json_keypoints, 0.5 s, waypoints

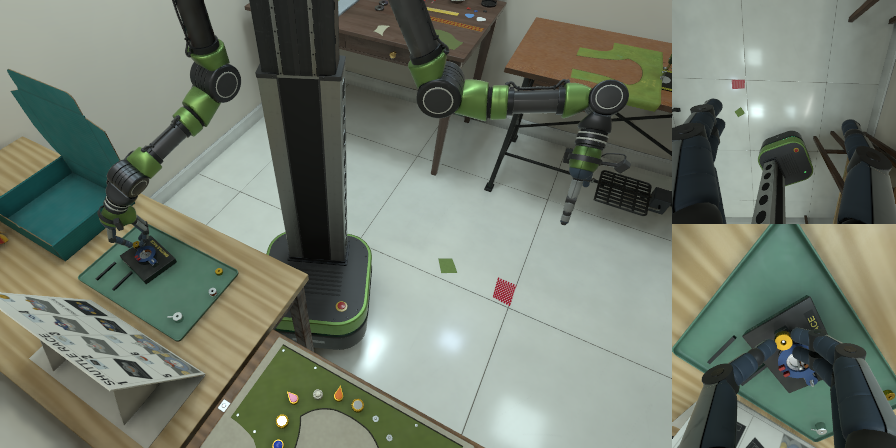R 337 -438 63, -1 1 -100, -50 87 1, 16, tips 0 -17 146, 12 16 147, -12 16 147. L 247 722 266, 7 15 -99, 89 -45 0, 126, tips 0 75 145, 12 -74 147, -12 -74 147. Base. Camera 1026 268 1022, -64 -10 -76, -13 99 -3
{"right": {"points": [338.0, -438.8, 183.4, 345.5, -453.8, 63.2, 327.6, -422.6, 63.6], "thumb": [0.0, -16.8, 145.7], "index": [11.5, 16.1, 146.6], "middle": [-11.5, 16.3, 146.7]}, "left": {"points": [238.1, 704.8, 384.2, 312.1, 689.7, 265.7, 181.4, 755.0, 265.8], "thumb": [0.0, 75.2, 145.4], "index": [11.5, -74.1, 146.5], "middle": [-11.5, -74.1, 146.5]}, "base": [0.0, 0.0, 0.000]}

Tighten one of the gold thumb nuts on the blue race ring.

{"right": {"points": [337.4, -440.2, 184.2, 346.8, -450.7, 64.2, 327.1, -430.6, 64.2], "thumb": [0.0, -15.8, 145.7], "index": [11.5, 11.5, 146.8], "middle": [-11.5, 7.4, 146.7]}, "left": {"points": [238.1, 704.6, 384.2, 312.2, 689.6, 265.8, 181.5, 754.9, 265.9]}, "base": [0.0, 0.1, 0.000]}
